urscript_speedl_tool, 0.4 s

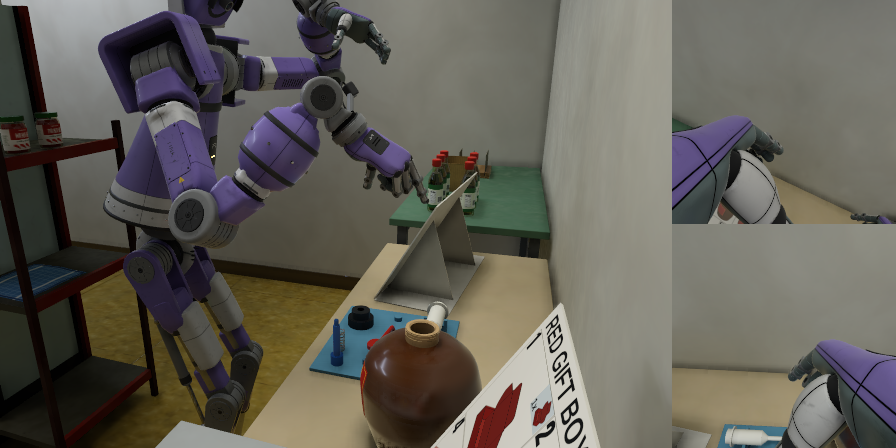R 106 223 899, 19 86 46, 83 11 -54, 72, tips 15 -12 123, 15 105 124, 6 44 75, -10 40 66. L 57 -35 1189, 7 63 -78, -98 -11 -18, 96, tips 15 12 123, 21 -106 124, 4 -106 125, -13 -107 122. Base. Camera 572, 0 30 95, 100 1 0

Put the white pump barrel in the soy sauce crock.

speedl(in_tool([0.134, -0.023, 0.144, 0.07, -0.64, -0.58]), a=5) # right
rq_move(64) # right
set_thumb([0.000, 0.000, 0.000]) # right
set_index([0.000, 0.000, 0.000]) # right
set_middle([0.000, 0.000, 0.000]) # right
set_ring([0.000, 0.000, 0.000]) # right
speedl(in_tool([0.000, 0.000, 0.000, 0.00, 0.00, 0.00]), a=5) # left
rq_move(0) # left
set_thumb([0.000, 0.000, 0.000]) # left
set_index([0.000, 0.000, 0.000]) # left
set_middle([0.000, 0.000, 0.000]) # left
set_ring([0.000, 0.000, 0.000]) # left
set_base([0.000, 0.000, 0.000])
